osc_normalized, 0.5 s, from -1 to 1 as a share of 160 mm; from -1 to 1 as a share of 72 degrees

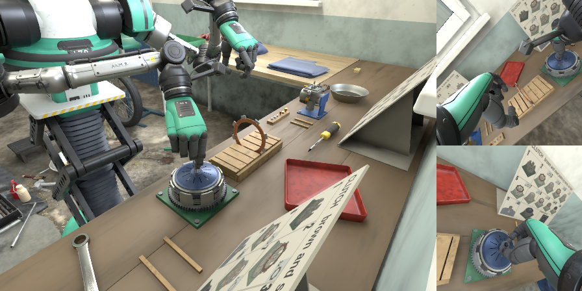R 520 73 108, 0 0 -100, 89 -46 0, 4, tips 24 34 124, 15 60 125, 7 45 63, -10 41 56, -22 41 51. L 447 299 223, 1 -1 -100, -99 17 -1, 22, tips 17 -21 106, 17 -73 107, 6 -43 74, -10 -40 66, -22 -39 60. Base. Camera 858 -232 436, -56 63 -54, 75 67 0

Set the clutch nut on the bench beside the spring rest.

[-0.003, 0.005, 0.018, 0.000, 0.000, 0.000, 1.00, -0.007, 0.001, 0.000, 0.000, 0.000, 0.000, 0.000, 0.000, 0.000, -0.005, 0.015, -0.008, 0.000, 0.000, 0.000, 0.000, 0.000, 0.000, 0.000, 0.000, 0.000, 0.53, 0.000, 0.000, 0.000, 0.000, 0.000, 0.000, 0.000, 0.000, 0.000, 0.000, 0.000, 0.000, 0.000, 0.000, 0.000, 0.000, 0.000, 0.000]
